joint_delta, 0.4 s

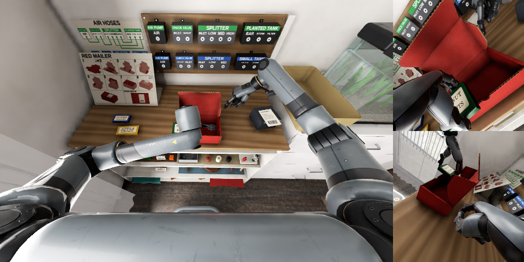R joints 48 43 -32 70 91 -82 -64, 641 -221 915, 0 -1 -100, 9 100 -1, 0, tips 35 77 95, 30 110 121, 6 40 65, -13 38 59. L joints 38 35 -63 121 12 -99 72, 493 39 917, -1 16 -99, -100 0 1, 71, tips 15 -4 124, 28 -91 125, 6 -90 125, -16 -90 121. Torso joints 679. Base. Head 0 55. Camera 122 0 1423, 57 0 -82, 0 -100 0

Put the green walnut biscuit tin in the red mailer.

Rt501500500i500500500m500500500r500500500 L560399483367507521504485t501487500i501503500m500506500r500504500 B500500500
